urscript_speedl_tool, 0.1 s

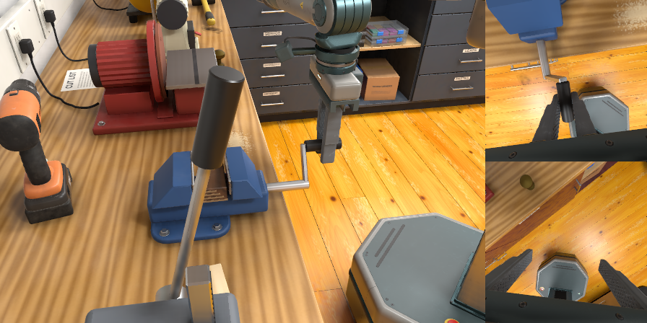R 147 301 1262, 0 100 0, 61 0 79, 128. L 144 451 646, 0 100 -1, -13 1 99, 21. Camera 1396, -1 59 81, 100 2 0

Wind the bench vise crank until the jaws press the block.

speedl(in_tool([-0.006, -0.003, 0.001, 0.00, 0.00, 0.00]), a=5) # right
rq_move(0) # right
speedl(in_tool([-0.004, 0.078, 0.172, 0.00, 0.00, 0.00]), a=5) # left
rq_move(221) # left
